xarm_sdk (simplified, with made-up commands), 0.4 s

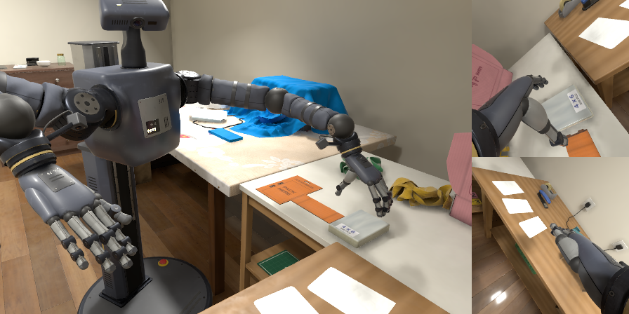R 383 -475 978, 0 0 -100, 100 0 0, 28, tips 55 103 75, 26 141 100, 4 153 102, -17 145 97, -40 123 85. L 716 139 844, -1 0 -100, -91 41 1, 96, tips 15 21 118, 21 -115 119, 4 -115 120, -13 -116 116, -28 -113 96. Base. Camera 795 -741 1310, -44 82 -38, 88 48 2
right.set_servo_cartesian([383.0, -475.2, 977.9, -180.0, -0.1, 90.1])
right.set_gripper_position(252)
right.move_thumb(54.9, 103.5, 74.9)
right.move_index(26.3, 140.7, 100.5)
right.move_middle(4.1, 153.2, 102.0)
right.move_ring(-17.3, 144.9, 97.2)
right.move_little(-39.5, 123.2, 85.1)
left.set_servo_cartesian([715.7, 139.1, 844.4, 179.7, -0.3, -114.2])
left.set_gripper_position(850)
left.move_thumb(15.5, 21.2, 118.1)
left.move_index(20.9, -114.9, 119.3)
left.move_middle(3.9, -115.1, 120.4)
left.move_ring(-12.5, -115.8, 116.3)
left.move_little(-28.0, -112.6, 96.3)
base.move(0.0, 0.0, 0.0)

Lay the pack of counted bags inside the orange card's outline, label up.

right.set_servo_cartesian([382.9, -475.6, 977.8, -180.0, -0.1, 90.0])
right.set_gripper_position(258)
right.move_thumb(55.0, 103.4, 75.0)
right.move_index(27.2, 143.5, 96.7)
right.move_middle(4.0, 153.2, 102.0)
right.move_ring(-17.2, 145.1, 97.0)
right.move_little(-39.6, 122.9, 85.8)
left.set_servo_cartesian([724.1, 145.1, 798.2, 180.0, 0.1, -115.2])
left.move_index(20.9, -114.4, 119.2)
left.move_middle(3.9, -115.2, 120.2)
left.move_ring(-12.6, -115.6, 116.4)
left.move_little(-28.3, -112.9, 95.9)
